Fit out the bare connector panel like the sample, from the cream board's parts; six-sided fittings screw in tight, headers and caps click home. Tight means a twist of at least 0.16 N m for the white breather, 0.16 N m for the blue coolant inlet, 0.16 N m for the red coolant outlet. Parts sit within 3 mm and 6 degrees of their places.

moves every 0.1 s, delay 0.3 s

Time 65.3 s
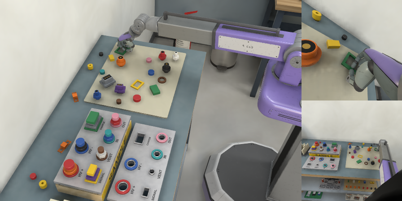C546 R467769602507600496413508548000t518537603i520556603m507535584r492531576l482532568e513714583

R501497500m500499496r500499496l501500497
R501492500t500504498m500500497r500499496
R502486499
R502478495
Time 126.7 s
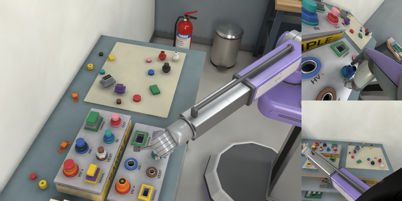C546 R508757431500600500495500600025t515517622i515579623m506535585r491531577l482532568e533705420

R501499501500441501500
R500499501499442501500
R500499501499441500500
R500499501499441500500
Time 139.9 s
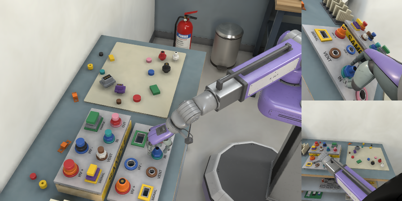C546 R508758431501600501403501475025t515517622i515578623m506536586r492531579l482532570e555706454

R500498500498442499500
R500498500499442499500
R500498500499441499500
R500499501499442499500
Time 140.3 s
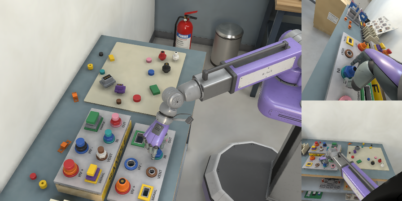C546 R508758431499600501461501408025t515517622i515578623m506536586r492531578l482532570e537706467

R501499501500442499500
R501498501500445498500t500501500i500501500
R501498500500454498500t500505500i500498500
R501498500500466499500t500508500i500494500
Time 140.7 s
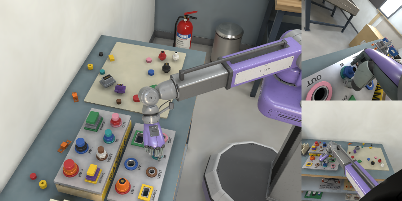C546 R508758431498600500531501405025t515517622i515578623m506536586r492531578l482532570e520706465

R501499501501479499500t500504500i500492500
R501499501501489499500t500499500i500493500
Rt500503499i500494499r500500499l500500499
R501498500500499500500t501511497i501488498m500498496r500499496l501500497
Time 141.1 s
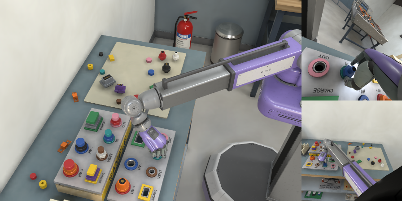C546 R508758431499600500583501444020t515521622i515576623m506536586r492531578l482532570e507706453

Rt502522494i503479495l501499496
Rt502523493i503477494m500498496r500499496l502499496
Rm500498496r500499496l501499496
Rm500498496r500499496l501499496
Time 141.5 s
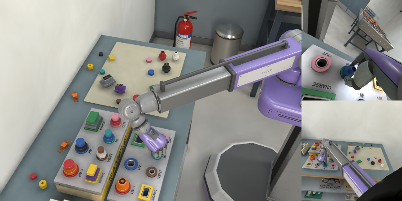C546 R509758431500600500588500452015t515522622i515568623m506536586r492531577l482532569e506706451

Rm501499496r500499496l501499496
Rm501499496r500499496l501500496
Rm500499496r500499496
Rm500499496r500499496l500500498
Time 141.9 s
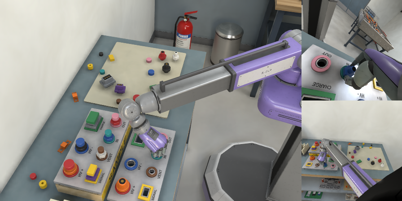C546 R509758431500600500588500453012t515523622i515567623m506533580r492530572l483530563e506706451

Rm500499496r500499496l500500498
hold
R501498501500512500500m500500497r500500497l500501499
R501498501500530500500
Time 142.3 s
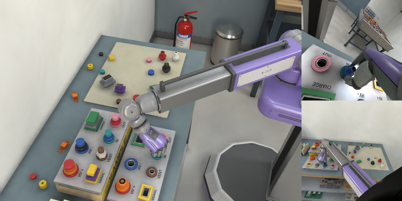C546 R509758431500600500588500453011t515523622i515567623m507532574r492528567l484530558e506706451

R501498501500545500500
R501498501499554501500t502522493m500500498r499501497
R501498501499558501500
R501498501499559501500
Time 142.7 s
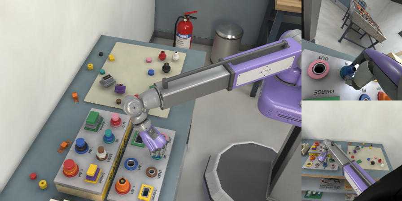C546 R508758431500600501572500431011t515523622i515567623m507532572r492528565l483531557e508706455

R501498501500560500500
R501498501500560501500
R502498501500559501500
R502498502500559502500
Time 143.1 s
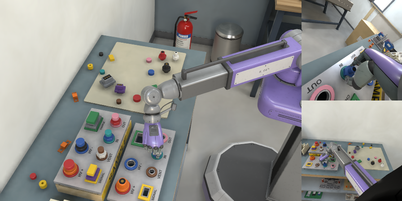C546 R508758431500600501499501400011t513524622i515567623m507532570r492529564l483531557e525706467

R502498502500558502500
R502498501500557502500
R502498501500556501500
R502498501501558501500
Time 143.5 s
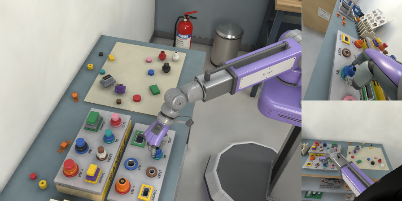C546 R508758431501600501424501435011t513524621i515568623m507532570r492529564l483531557e547706464

R502498501501553501500t505520494
R502498500501543501500
R502498500501533501500
R502498500501525500500
